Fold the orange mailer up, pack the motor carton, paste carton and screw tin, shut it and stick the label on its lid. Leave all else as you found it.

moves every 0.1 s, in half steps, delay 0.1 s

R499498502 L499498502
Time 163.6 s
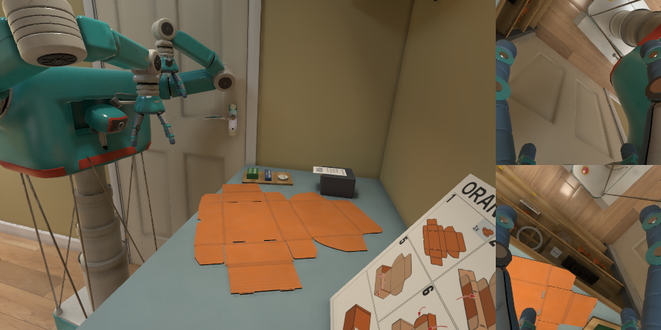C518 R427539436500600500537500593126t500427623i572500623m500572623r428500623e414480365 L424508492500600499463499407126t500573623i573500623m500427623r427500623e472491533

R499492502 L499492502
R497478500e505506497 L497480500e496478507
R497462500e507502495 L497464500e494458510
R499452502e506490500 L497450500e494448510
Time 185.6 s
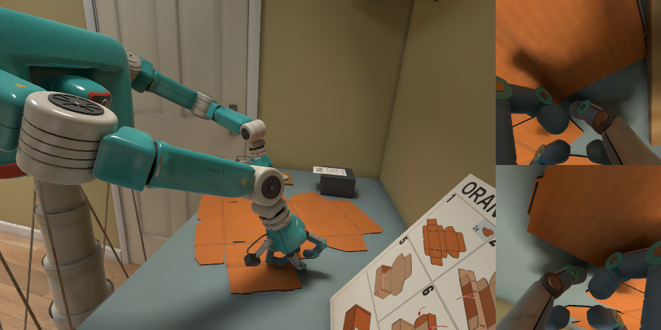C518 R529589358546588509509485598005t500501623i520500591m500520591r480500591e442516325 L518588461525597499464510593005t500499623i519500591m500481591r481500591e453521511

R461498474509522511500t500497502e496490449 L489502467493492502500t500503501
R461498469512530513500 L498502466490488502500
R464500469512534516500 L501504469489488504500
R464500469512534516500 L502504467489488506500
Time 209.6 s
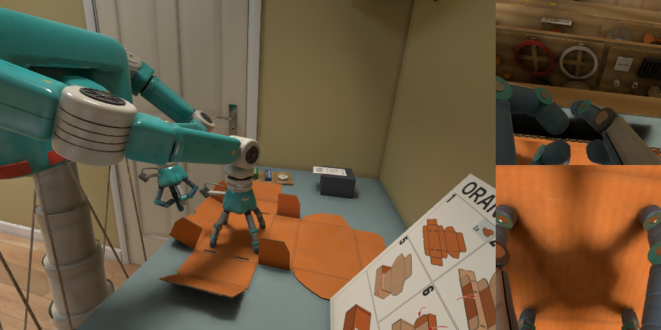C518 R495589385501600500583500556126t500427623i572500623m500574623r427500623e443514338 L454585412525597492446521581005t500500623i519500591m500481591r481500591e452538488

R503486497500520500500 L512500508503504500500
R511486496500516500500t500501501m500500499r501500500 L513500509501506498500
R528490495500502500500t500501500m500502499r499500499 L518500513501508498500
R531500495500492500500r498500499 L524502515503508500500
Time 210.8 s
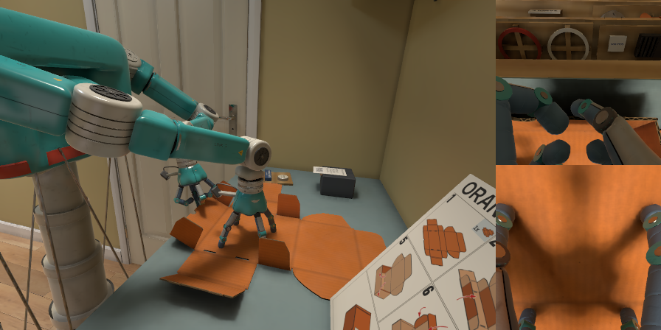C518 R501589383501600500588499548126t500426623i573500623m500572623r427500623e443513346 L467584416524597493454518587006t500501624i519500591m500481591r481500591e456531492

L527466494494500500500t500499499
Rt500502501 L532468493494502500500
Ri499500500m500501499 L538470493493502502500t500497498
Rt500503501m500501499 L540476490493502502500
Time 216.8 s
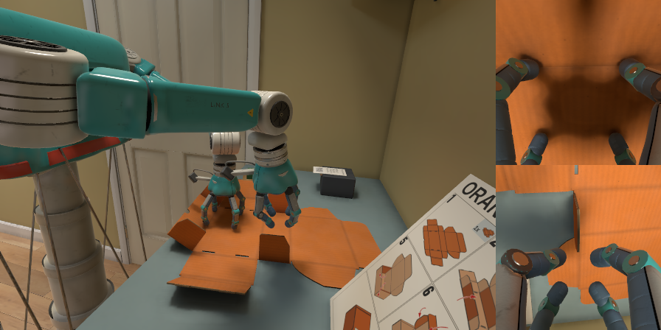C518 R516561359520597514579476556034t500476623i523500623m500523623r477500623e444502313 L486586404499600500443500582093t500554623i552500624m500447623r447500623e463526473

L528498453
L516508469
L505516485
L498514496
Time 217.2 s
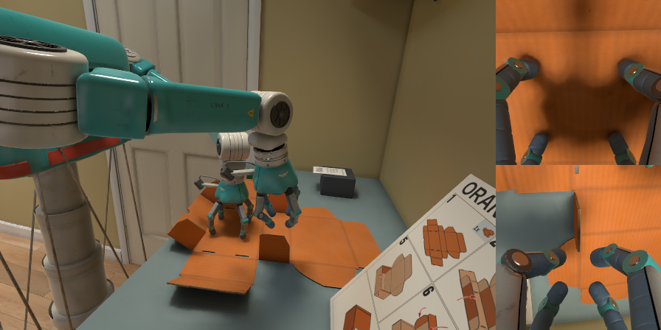C518 R516561359520597514579476556034t500476623i523500623m500523623r477500623e444502313 L491587395499600500443500582092t500553623i553500624m500448623r447500623e463525462

L497514500
hold
hold
R506520508500496500500 Lm500498500r501500501
R512540516
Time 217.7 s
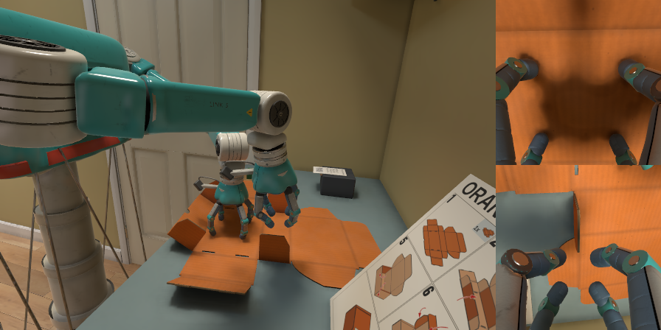C518 R516561359520597514579476556034t500476623i523500623m500523623r477500623e444502313 L491588395501600500442501582091t500553623i553500623m500448623r447500623e463525461

R511546515500496500500 Li501500500
R506544505
R503544500
R501540498 Lm500497501
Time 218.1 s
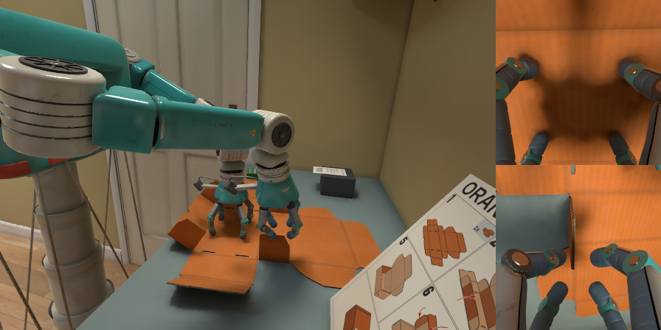C518 R518571362519597515577476558034t500476623i523500623m500523623r477500623e445507320 L491588395501600500442501582091t500553623i553500623m500448623r447500623e463525461

R500524500
hold
Lr502500502
Lm500496500
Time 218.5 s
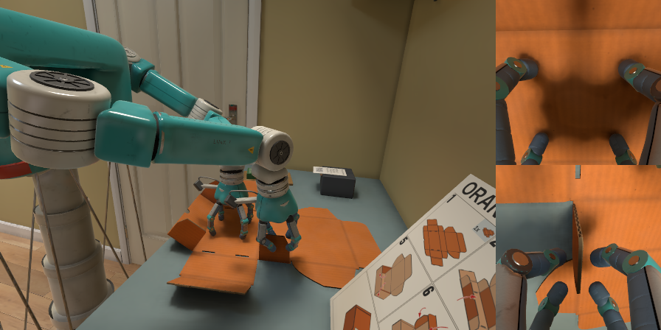C518 R518577361520597515577476558034t500476623i523500623m500523623r477500623e444510322 L491588395501600500442501582091t500553623i553500623m500448623r447500623e463525461

hold
Lr502500501
R503498500 Lm500496500
R503500500
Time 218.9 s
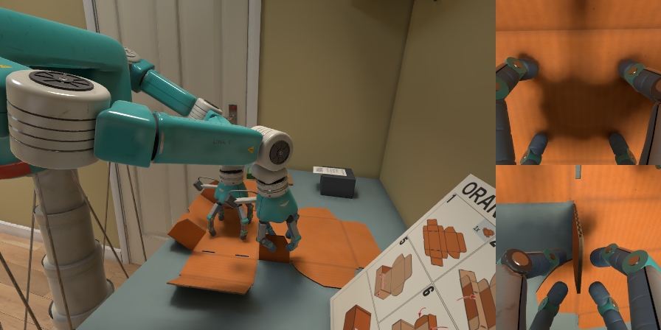C518 R518577361520597515577476558034t500476623i523500623m500523623r477500623e444510322 L491587395501600500442501582093t500553623i553500623m500447623r447500623e463525461

R503500500
hold
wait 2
Rt500506500i495500500m500495500r505500500
Lr503500501
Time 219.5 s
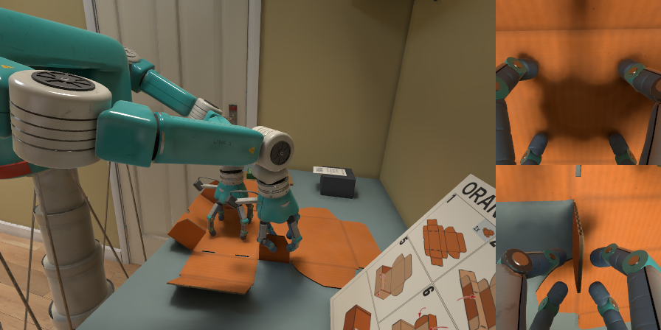C518 R518577361520597515577476558034t500476623i523500623m500523623r477500623e444510322 L491587395501600500442501582093t500553623i553500623m500447623r447500623e463525461

Rt500506500m500495500r505500500
Rt500506500i495500500m500495500r505500500 Lm500498500
Rt500506500i495500500m500495500r505500500
Rt500506500i495500500m500495500r505500500
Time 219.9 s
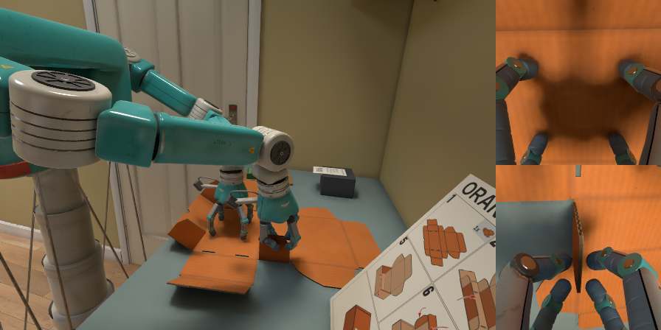C518 R518577361520597515577476558022t500483623i518500623m500518623r482500623e444510322 L491587395501600500442501582092t500553623i553500623m500447623r447500623e463525461

Rt500506500i495500500m500495500r505500500
Rt500506500i495500500m500495500r505500500
Rt500506500i495500500m500495500r506500500
Rt500506500i494500500m500494500r506500500
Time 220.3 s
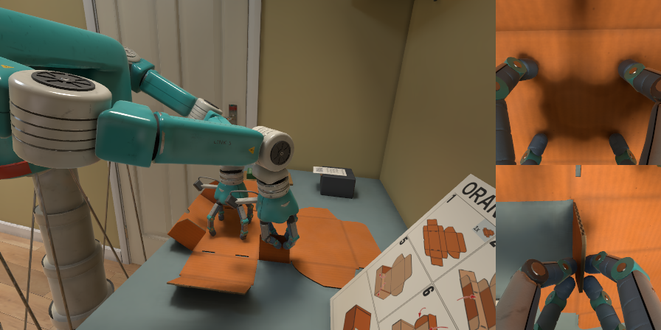C518 R518577361520597515577476558009t500490624i513500623m500513623r487500623e444510322 L491587395501600500442501582092t500553623i553500623m500447623r447500623e463525461

Rt500501499i499500499m500498499r506500499
Rm500499499r506500499
Rt500506497i493500497m500493497r505500497 Lr504500501
Rt500514494i483500492m500484492r513500492
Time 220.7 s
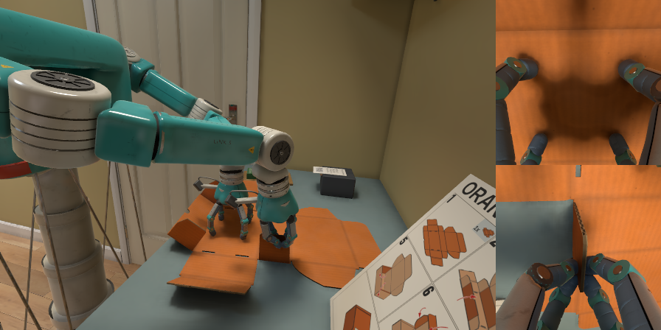C518 R518577361520597515577476558007t500491624i512500624m500511624r491500624e444510322 L491587395501600500442501582092t500553623i553500623m500447623r447500623e463525461

Rt500519489i475500485m500476485r521500485
Rt500520487i474500482m500474482r524500482
Ri476500483m500475483r524500483
Lm500499500
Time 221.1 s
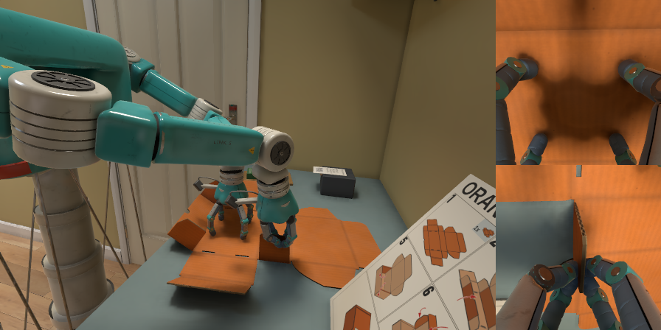C518 R518577361520597514577476558002t500494624i509500623m500509623r493500623e444510322 L491587395501600500442501582092t500553623i553500623m500447623r447500623e463525461

Lr504500500
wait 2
R496492502 Lm500499500
R490488502
R483486501 Lr504500501
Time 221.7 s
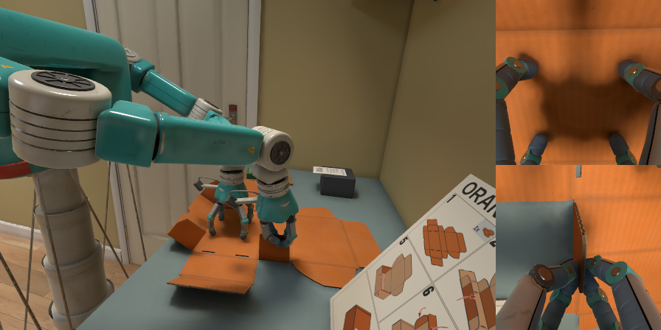C518 R518576361520597514577476558001t500494624i509500623m500509623r493500623e444509322 L491588395501600500442501582092t500553623i553500623m500447623r447500622e463525461

R476486503501500498500
R469488505e495492464 Lr505500502
R464490505500500500500
R458494509500500500500
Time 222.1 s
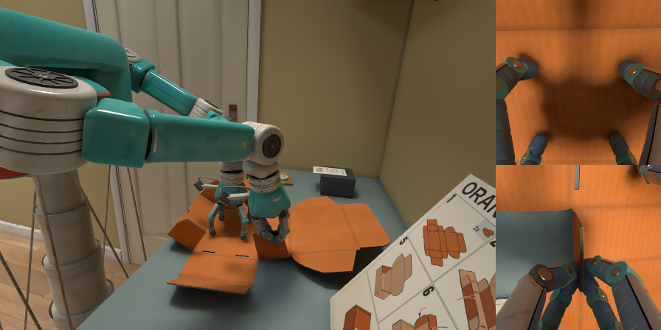C518 R514574362522597514577474558001t500494624i509500623m500509623r493500623e443508315 L491588395501600500442501582092t500553623i553500623m500447623r447500622e463525461

R452500509
R451504508500500503500 Li499500501
R454510508500500503500
R457516507
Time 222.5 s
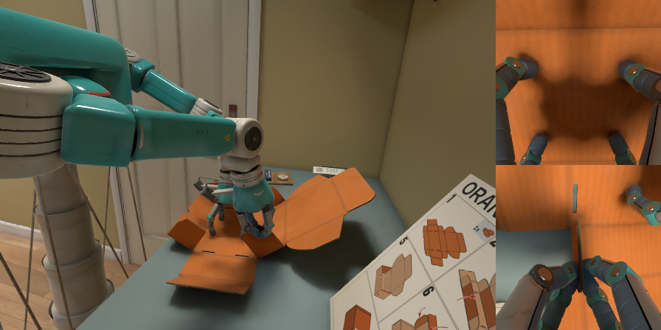C518 R506572363524596514577473558001t500494624i509500623m500509623r493500623e441508308 L491588395501600500443500582093t500553623i553500623m500447623r447500623e463525461

R455520506500500503500 Li499500500
R458524506 Lm500500501
R462526504500500503500
R468528504
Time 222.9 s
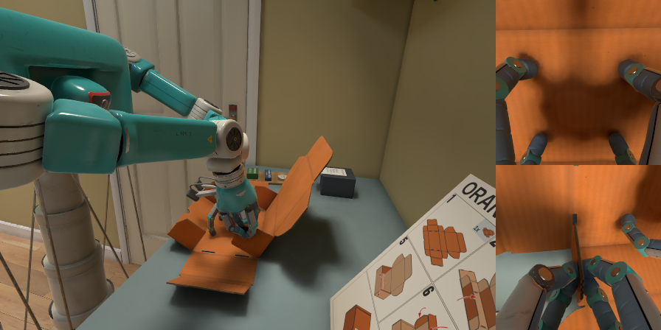C518 R499574365526596513576471558001t500494624i509500623m500509623r493500623e439509304 L491588395501600500442500582093t500553623i553500623m500446623r447500623e463525461

R472528502 Lm500501500
R482522500502500504500
hold
hold
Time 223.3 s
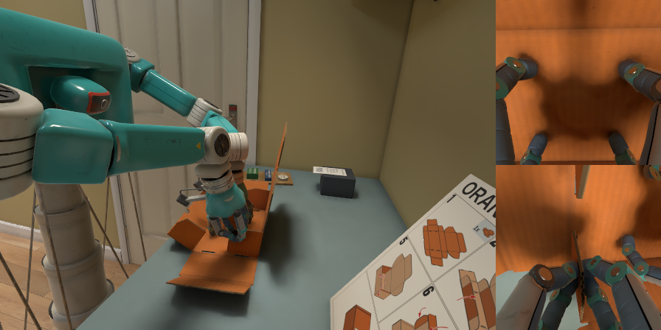C518 R494577365527595513576471558001t500494624i509500623m500509623r493500623e437511302 L491588395501600500442501582093t500553623i553500623m500446623r447500623e463525461

hold
Ri477499484m500477484r523499483 L499474507i498500501
L503436515500498503500
L508412518499496502500i499500500r499500500
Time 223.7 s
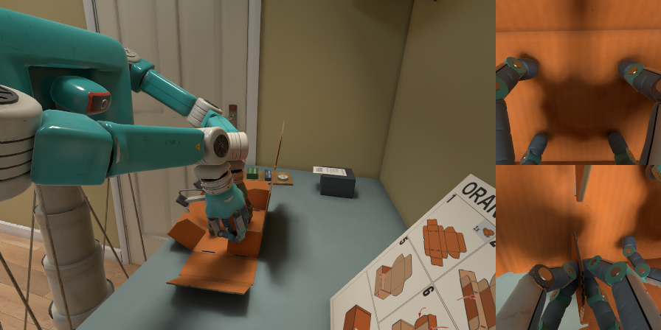C518 R494577365526596514576471558001t500494624i509500623m500509623r493500623e437512302 L491586395500600500443500582092t500553623i553500623m500447623r449500624e463524462

Ri477499484r523499484 L504410520i501500500r497500499
Ri477499484r523499484 L500424524486498504500r496500499
Ri477499484r523499484 L499440528472498505500
Ri477499484r523499484 L498452533466500505500e494500580
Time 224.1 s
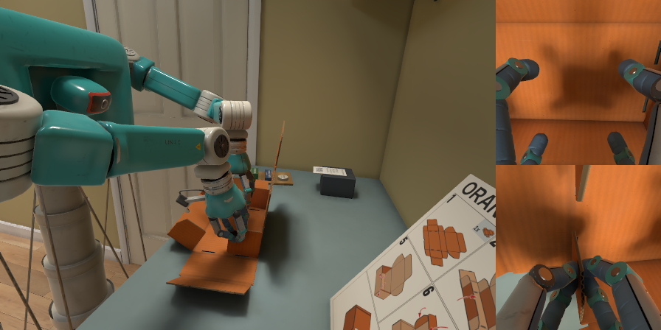C518 R494577365526596514576471558001t500494624i509500623m500509623r493500623e437511302 L492568399499600495441503580092t500553623i552500624m500447623r449500624e467518470

Ri477499484r523499484 L498454533466500505500
Ri477499484r523499484 L497458531465500507500
Ri477499484m500477485r523499484 L499466531465500507500
Ri477499484r523499484 L503476527465498507500
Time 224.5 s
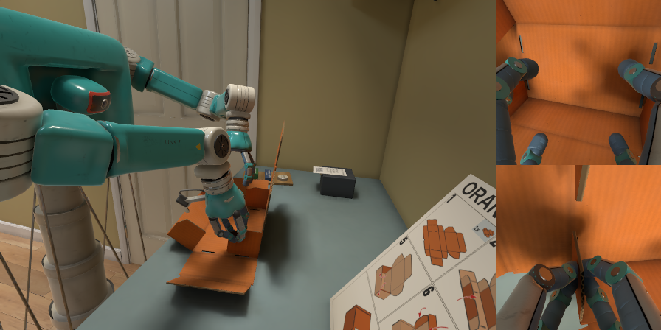C518 R494577365526596514576471558001t500494624i509500623m500509623r493500623e437511302 L491558406495595470440521577092t500553623i553500624m500447623r447500623e465519487

Ri477498484r523498484 L504486522467498508500
Ri476498484r523498484 L504490520467498511500
Ri477498484r523498484 L506494518467498511500
Ri476498484r523498484 L508498518467496511500
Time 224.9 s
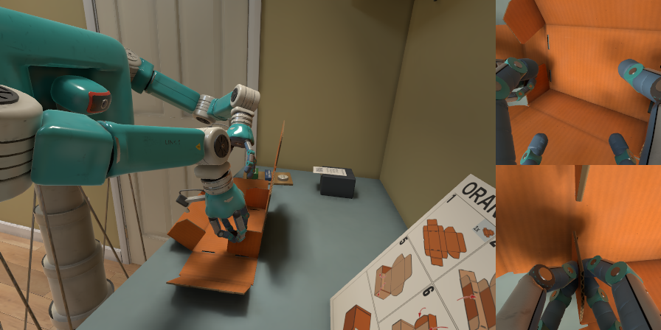C518 R494577365526596514576471558001t500494624i509500623m500509623r493500623e437511302 L492554411490584447437536569092t500553623i553500624m500447623r447500623e458524498

Ri476498484r523498484 L508500518465496512500
Ri476498484r523498484 L508500518467496511500
Ri476498483r523498484 L508502518467496511500
Ri476498483r523498484 L510502516467498511500
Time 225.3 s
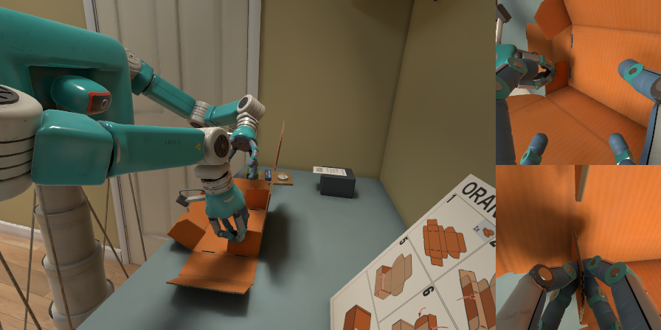C518 R494577365526596514576471558001t500494624i509500623m500509623r493500623e437511302 L494554414485567427432547557092t500553623i553500624m500447623r447500623e451531503

Ri476498483r523498484 L510504516467498511500
Ri476498483r523498484 L510504516467496511500
Ri476498483r523498484 L510504516467496511500
Ri476498483r523498484 L508504515465496512500
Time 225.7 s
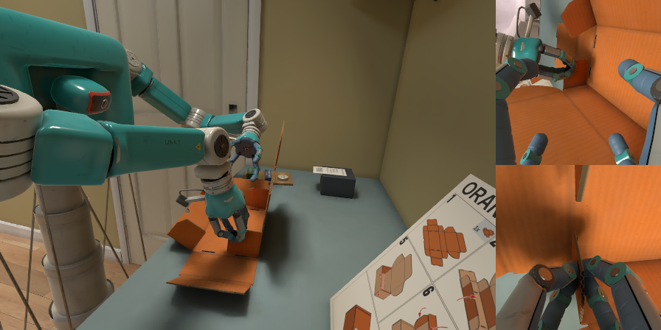C518 R494577365526596514576471558001t500494624i509500623m500509623r493500623e437511302 L496554418482545412427553543092t500553623i553500624m500447623r447500623e445538503

Ri476498483r523498484 L507504514470496511500
Ri476498483r523498484 L505502510482498506500
Ri476498483r523498484 L503498503493500502500
Ri476498483r523498484
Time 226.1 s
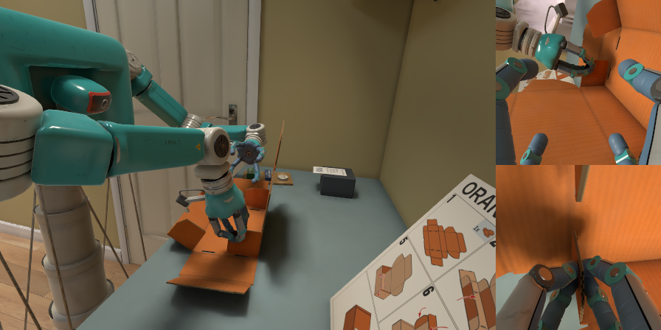C518 R494577365526596514576471558001t500494624i509500623m500509623r493500623e437511302 L498555420481524405422555530092t500553623i553500624m500447623r447500623e441543501

Ri476498483r523498484 L498498499
Ri476498483r523498484 L497500500
Rt500519487i476498483m499478485r523498484 L497508500502500504500
R494512500i476498483m499478485r523498484 L499516502502502507500
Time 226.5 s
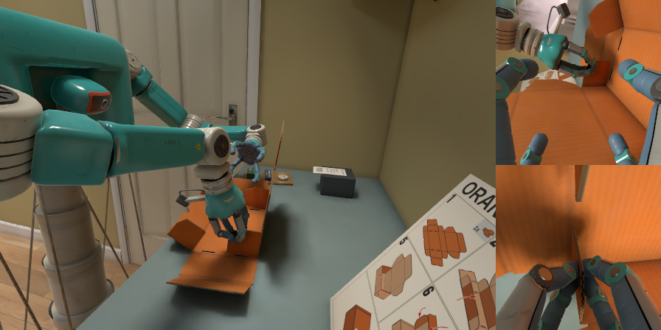C518 R494577365526596514576471558001t500494624i509500623m500509623r493500623e437511302 L498555420481523405422555529092t500553623i553500624m500447623r447500623e441543500

R492518501i476498483m499478486r523498484 L500520500502502507500
R489522501i476498483m499478486r523498484 L501520498500500506500
R490520499i476498483m499478486r523498484 L500518500
Ri476498483m499478486r523498484 L500514500
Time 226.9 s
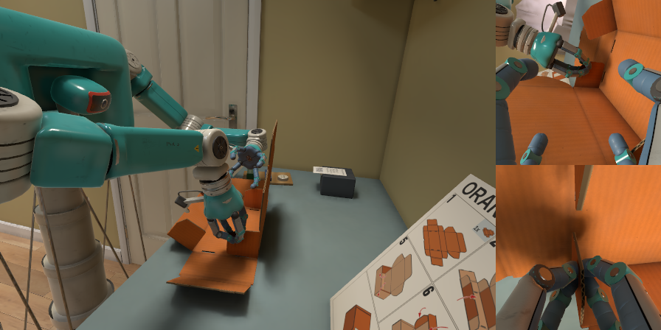C518 R493578366526596514576471558001t500494624i509500623m500509623r493500623e437512302 L498559420479523405419551530092t500553623i553500624m500447623r447500623e442544499

Ri476498483m499478486r523498484 L500510500
Ri476498482m499478486r523498484 L500510500
Ri476498482m499478486r523498484
Ri476498482m499478486r523498484 Lr495500500
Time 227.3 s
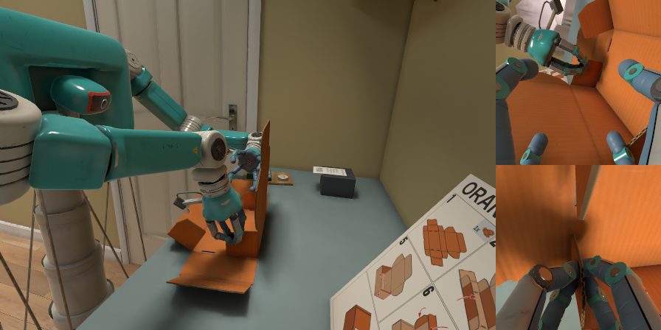C518 R492579366526596514576471558001t500494624i509500623m500509623r493500623e437513302 L498562420479523405419551530092t500553623i553500624m500447623r451500624e442544498

Ri476498482m499478486r523498484 Lr493500500
Ri476498482m499478486r523498484 Lr492500499
Rt500515491i481498488m499483490r518498489 Lr491500499
R498502499499500502500t500505497i493499496m500494497r506499496 Lr490500499
R498496499500500500500t500499500i501500500m500501500r499500500
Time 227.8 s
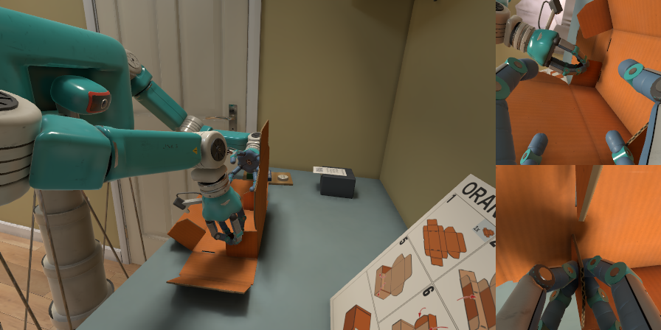C518 R492579366526596513576471558001t500494624i509500624m500509623r493500623e437513302 L498562420479523405419551530092t500553623i553500624m500447623r452500624e442544498

Rt500498500i502500500m500502500r498500500 Lr489500498
R498492499t500497500i503500500m500503500r497500500 Lr487500498
R500470500t500496500i504500500m500504500r496500500
R497446500t500487499i512500499m500512499r487500500 Lr486500498
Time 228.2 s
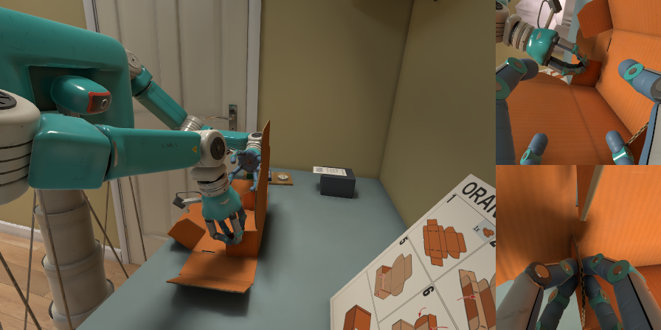C518 R492578366526596513576471558009t500490624i512500624m500512624r490500623e437512301 L498562420479523405420551530092t500553623i553500624m500447623r451500624e442544498

R479442503500500503500t500485498m500514499r489500500e503464481 Lr486500498
R456452505500500506500t500490499i507500500m500508500 Lr485500498
R435466507501500508500t500497499i503500500m500502500 Lr484500497
R420478510501500511500t500501500 Lr484500497
